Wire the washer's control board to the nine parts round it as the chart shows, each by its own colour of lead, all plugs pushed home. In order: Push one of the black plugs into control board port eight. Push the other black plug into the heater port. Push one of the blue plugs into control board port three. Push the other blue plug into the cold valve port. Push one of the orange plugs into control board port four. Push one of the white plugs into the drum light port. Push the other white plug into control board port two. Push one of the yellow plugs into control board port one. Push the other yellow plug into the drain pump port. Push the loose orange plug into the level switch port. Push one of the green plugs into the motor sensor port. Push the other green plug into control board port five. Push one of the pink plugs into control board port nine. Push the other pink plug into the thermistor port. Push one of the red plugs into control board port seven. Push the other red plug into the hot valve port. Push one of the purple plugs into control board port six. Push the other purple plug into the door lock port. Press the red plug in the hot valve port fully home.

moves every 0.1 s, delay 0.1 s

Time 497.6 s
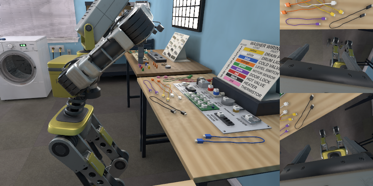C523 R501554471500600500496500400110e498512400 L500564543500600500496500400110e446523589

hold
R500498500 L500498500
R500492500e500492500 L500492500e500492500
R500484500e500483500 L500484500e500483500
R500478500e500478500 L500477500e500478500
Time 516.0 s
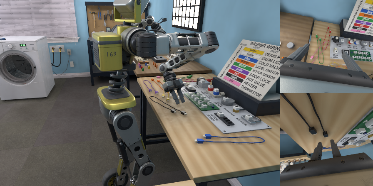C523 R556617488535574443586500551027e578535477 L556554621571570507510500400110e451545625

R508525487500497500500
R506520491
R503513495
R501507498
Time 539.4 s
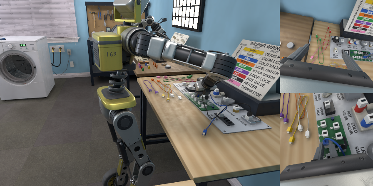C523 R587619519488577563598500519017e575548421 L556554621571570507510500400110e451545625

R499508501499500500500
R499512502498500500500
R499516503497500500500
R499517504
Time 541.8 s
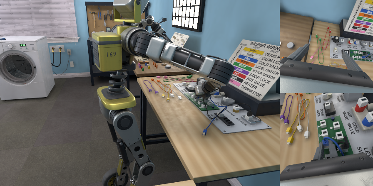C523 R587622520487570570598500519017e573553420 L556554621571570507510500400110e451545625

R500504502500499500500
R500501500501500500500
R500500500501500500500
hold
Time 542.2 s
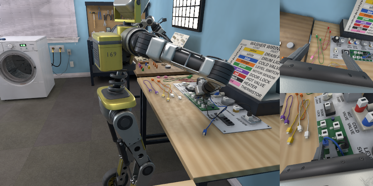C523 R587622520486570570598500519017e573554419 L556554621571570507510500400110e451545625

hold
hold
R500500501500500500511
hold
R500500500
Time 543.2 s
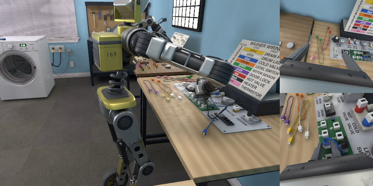C523 R587621519486570570598500519028e573553419 L556554621571570507510500400110e451545625

hold
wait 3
R500501501
R500503502499500500500
R500507503498499499500
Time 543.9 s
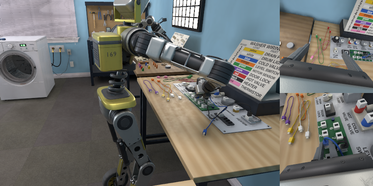C523 R587621519486570570598500519017e573553419 L556554621571570507510500400110e451545625

R499511504498498499500
R499512504498500500500
R499511503499501500500
R500508501500501500500
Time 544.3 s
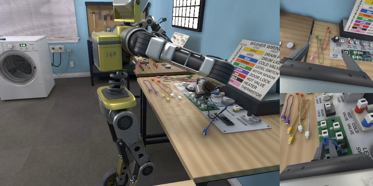C523 R587621519486571569598500520017e573553420 L556554621572570507510500400110e451545625

R500504499501501501500
R500503499
R500503500500500500500
hold
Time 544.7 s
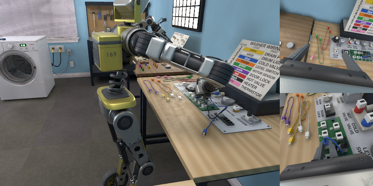C523 R588621519486569571598500519017e572554418 L556554621571570507510500400110e451545625

hold
R500501500
R500499500500500500500
R500498500
hold
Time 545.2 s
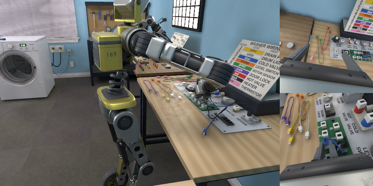C523 R588621519486569571598500519017e572554418 L556554621571570507510500400110e451545625

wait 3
R500497500
R500496500
hold
hold
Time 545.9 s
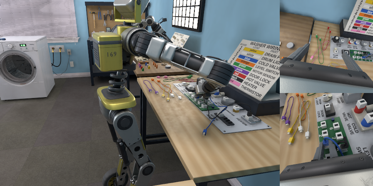C523 R587621519486569571598500519017e572554418 L556554621571570507510500400110e451545625

hold
R500497500501500500511
hold
R500498500
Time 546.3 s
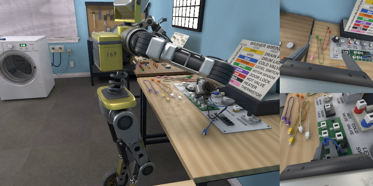C523 R588620520486569571598500519027e572553418 L556554621571570507510500400110e451545625

hold
hold
hold
hold
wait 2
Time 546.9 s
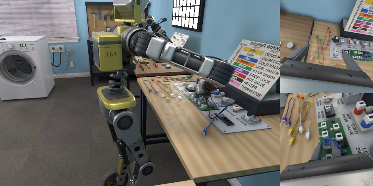C523 R588620519486569571598500519028e572553418 L556554621571570507510500400110e451545625

R500502500
R500503500
R500501500
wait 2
R500500500500500500472
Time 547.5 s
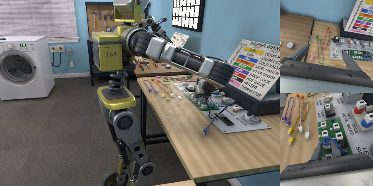C523 R588621519486569571598500519028e572554418 L556554621571570507510500400110e451545625

hold
hold
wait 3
R500502500
R500505500
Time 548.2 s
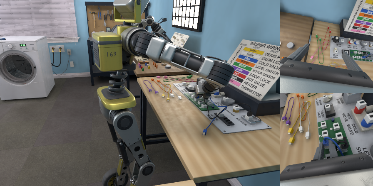C523 R587621519486569571598500519017e572554418 L556554621571570507510500400110e451545625

R500508500
R500512500
R500511500
hold
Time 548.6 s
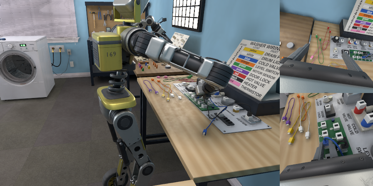C523 R588621519486567572598499519017e572555418 L556554621572570507510500400110e451545625

R500507500
R500503500
R500501500
R500500500
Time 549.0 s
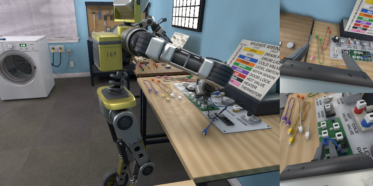C523 R588621519486568572598500519017e572555418 L556554621571570507510500400110e451545625

R500499500
Re502495501
hold
hold
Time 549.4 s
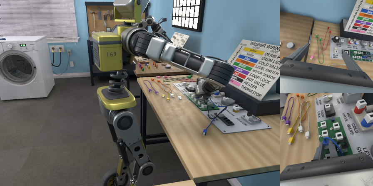C523 R588621519486569571598500519017e572554418 L556554621571570507510500400110e451545625

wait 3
R500498500
hold
hold
R500498500500500500511
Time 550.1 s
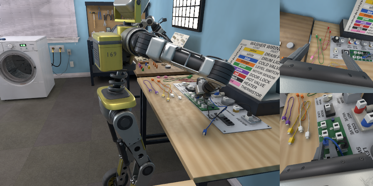C523 R588621519486569571598500519017e573553418 L556554621571570507510500400110e451545625

hold
hold
hold
hold
hold
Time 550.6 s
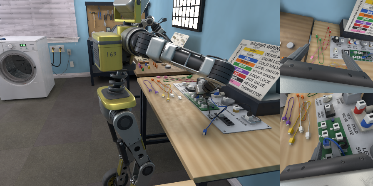C523 R587620519486569571598500519028e573553418 L556554621571570507510500400110e451545625

hold
hold
R500501500
hold
R500501500
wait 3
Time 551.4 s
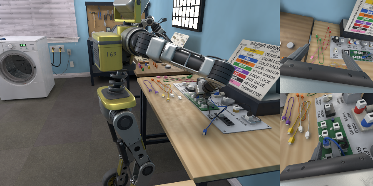C523 R588621519486569571598500519028e573553418 L556554621571570507510500400110e451545625

R501490491489500498500
R503481481478500496500
R505480480473500494500
R504481483473500495500
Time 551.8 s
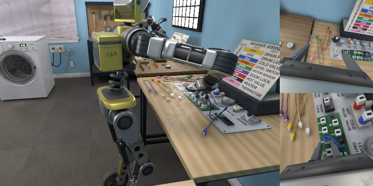C523 R588616514489583555598500519028e575545419 L556554621571570507510500400110e451545625

R503468488480501497500
R501454492487502500500e502468505
R498453487485503502500
R495460478479505503500
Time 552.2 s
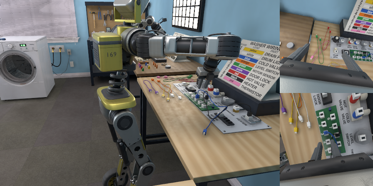C523 R589600509493595531598502517028e578531424 L556554621571570507510500400110e451545625

R493470468476506503500
R493480460474506503500
R492488454474506502500e498482504
R491493451474506501500e497484500
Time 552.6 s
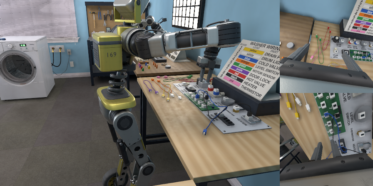C523 R587589494491599496599510506028e578521427 L556554621571570507510500400110e451545625

R490497450474506501500
R491500450474506500500
R491503450474506499500
R491506452474505499500
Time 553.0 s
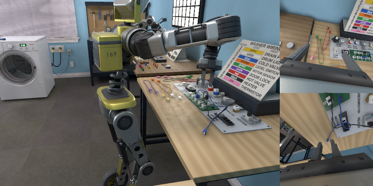C523 R583588473489591460599509493028e576516427 L556554621571570507510500400110e451545625

R492512458474505498500e504502511
R494518466475505498500
R497526478482503498500
R498531489490501499500
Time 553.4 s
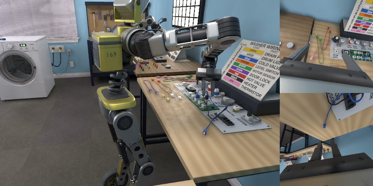C523 R580594456487571431599502484028e578518431 L556554621571570507510500400110e451545625

R499521496495500500500
hold
hold
hold
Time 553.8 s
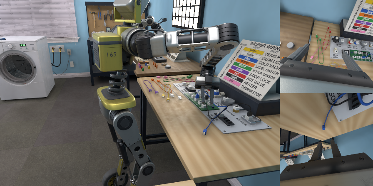C523 R580601454488567426599500484028e580524436 L556554621571570507510500400110e451545625

R498507490501508499500
R496514481501515499500
R495520473501517500500
R495524472500516500500
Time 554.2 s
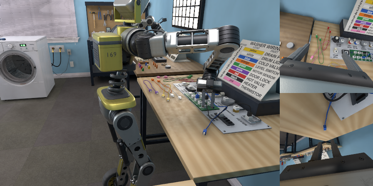C523 R578605449478568430595500469028e580525431 L556554621571570507510500400110e451545625

R496529479500513500500e496521484
R498529488500509500500e499522492
R499519495e500513500
R500506499500501500500e500504500
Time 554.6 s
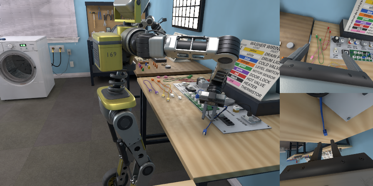C523 R577617441465567435588500453028e578533424 L556554621571570507510500400110e451545625

hold
hold
R500500500
hold
R498506496
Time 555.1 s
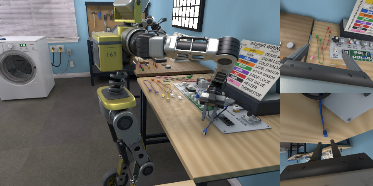C523 R577618441465567435588500453028e578535424 L556554621571570507510500400110e451545625

R494517490500501500500e497514494
R493523487e495518490
R494523489
R496517493
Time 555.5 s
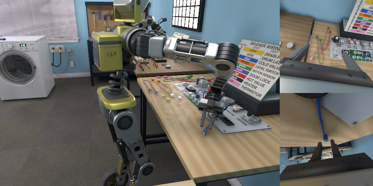C523 R575625437465567435588500452028e577539422 L556554621571570507510500400110e451545625

R498509497e498509498
R500504499
hold
hold
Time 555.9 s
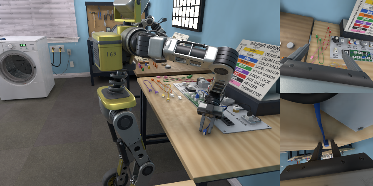C523 R574629435465567435588500452028e576543421 L556554621571570507510500400110e451545625

R500500500500500500472
hold
hold
hold
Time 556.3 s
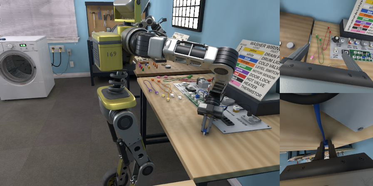C523 R574629435465567435588500452013e576543421 L556554621571570507510500400110e451545625

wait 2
R502481504
R504462509
R506450514501501497500
R507446517501502494500
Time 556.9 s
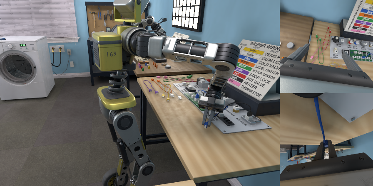C523 R575618438465568435588500452013e575539419 L556554621571570507510500400110e451545625

R510446522503503491500e497472495
R513448527505503488500e498473499
R516453533506504485500e501477507
R519460539507506483500e503476512
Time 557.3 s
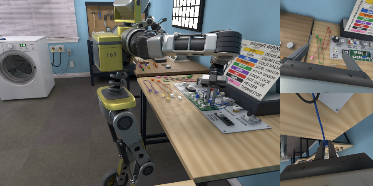C523 R580595448475577441585488448013e574528416 L556554621571570507510500400110e451545625

R521468545508506482500e505472522
R523474549509506481500e505474525
R525480552511507480500e505481526
R526485553512508481500
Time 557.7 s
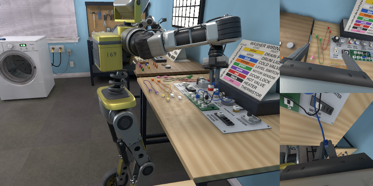C523 R590581469493588453574473438013e576517425 L556554621571570507510500400110e451545625

R526490554512507481500
R526493555513507481500
R527496556514508481500
R527499555514508481500
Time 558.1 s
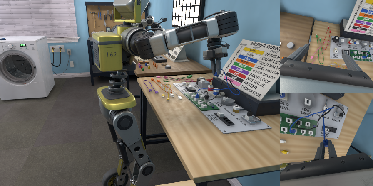C523 R601577493515594470557467425013e578513438 L556554621571570507510500400110e451545625

R527502555515508481500
R526505555516508482500
R526509553518508482500
R525514551519507481500
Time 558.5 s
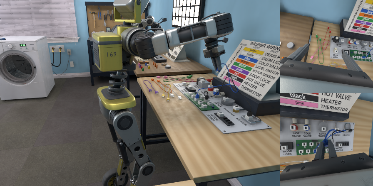C523 R612578517537592488538473411013e580514452 L556554621571570507510500400110e451545625

R523523546519507481500
R520532540520507483500
R514543529518506486500e502529516
R508551517513504489500e501533512
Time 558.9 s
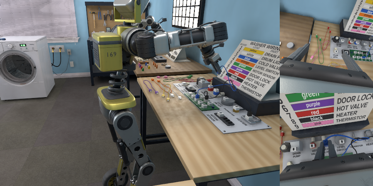C523 R622589536560580507522492403013e581523462 L556554621571570507510500400110e451545625

R504552508508502493500e500532510
R501546502
R500527499
R500510499
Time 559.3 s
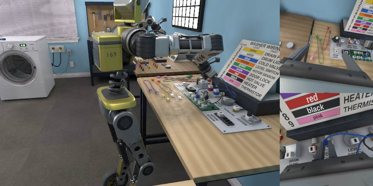C523 R623609540566574513519500402013e581536468 L556554621571570507510500400110e451545625

hold
hold
hold
R499502499
R499505499
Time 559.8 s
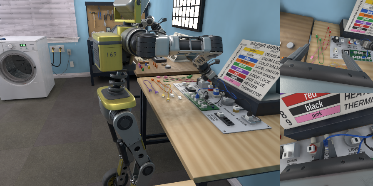C523 R623610539566574513519500402013e580538468 L556554621571570507510500400110e451545625

R500506499
R501506500
R501507500499500501500
R501509500499500502500
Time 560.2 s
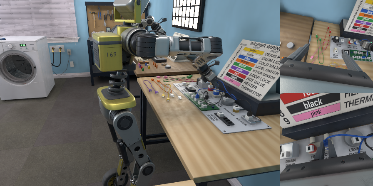C523 R623612539566574513519500402013e580539468 L556554621571570507510500400110e451545625

R502513500
R503516500500500503500
R503517500
R503512500
